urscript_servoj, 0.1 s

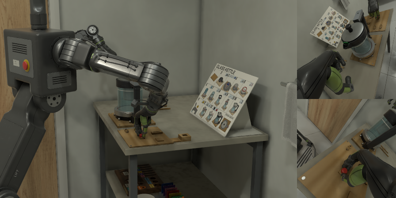R joints 63 68 -94 109 102 -38 -53, 369 -222 20, -1 1 -100, 22 98 1, 13, tips 15 32 124, 23 61 125, 6 60 125, -10 40 61, -21 39 55. L joints 63 41 -39 76 87 -89 -44, 555 248 220, -1 2 -100, -37 93 2, 20, tips 17 -23 106, 17 -72 107, 6 -44 74, -10 -40 66, -21 -39 60. Torso joints 451. Base. Camera -842 -1546 623, 67 71 -24, 73 -69 0
servoj([1.0998, 1.1870, -1.6455, 1.9000, 1.7846, -0.6581, -0.9235]) # right
rq_move(220) # right
set_thumb([0.015, 0.032, 0.124]) # right
set_index([0.023, 0.061, 0.125]) # right
set_middle([0.006, 0.060, 0.125]) # right
set_ring([-0.010, 0.040, 0.061]) # right
set_little([-0.021, 0.039, 0.055]) # right
servoj([1.1077, 0.7205, -0.6802, 1.3211, 1.5139, -1.5558, -0.7619]) # left
rq_move(201) # left
set_thumb([0.017, -0.023, 0.106]) # left
set_index([0.017, -0.072, 0.107]) # left
set_middle([0.006, -0.044, 0.074]) # left
set_ring([-0.010, -0.040, 0.066]) # left
set_little([-0.021, -0.039, 0.060]) # left
set_torso([0.451])
set_base([0.000, 0.000, 0.0000])

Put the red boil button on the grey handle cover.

servoj([1.1190, 1.1984, -1.6355, 1.9222, 1.7798, -0.6804, -0.8982]) # right
rq_move(255) # right
set_thumb([0.016, 0.040, 0.122]) # right
set_index([0.023, 0.056, 0.124]) # right
set_middle([0.006, 0.056, 0.123]) # right
set_ring([-0.010, 0.040, 0.060]) # right
set_little([-0.021, 0.039, 0.054]) # right
set_thumb([0.017, -0.022, 0.106]) # left
set_index([0.017, -0.072, 0.108]) # left
